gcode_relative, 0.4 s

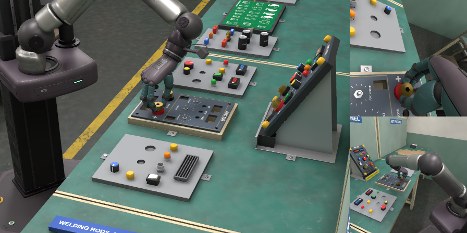R 522 168 51, 1 -3 -100, 3 -100 3, 19, tips 13 29 124, 24 63 125, 7 64 125, -10 43 56, -22 42 51. Base. Camera 1744 -600 870, -71 48 -51, 56 83 0

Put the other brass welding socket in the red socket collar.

G91 G1 X0.2 Y-0.1 Z-0.4 A0.1 B0.1 C-18.6 S4.4
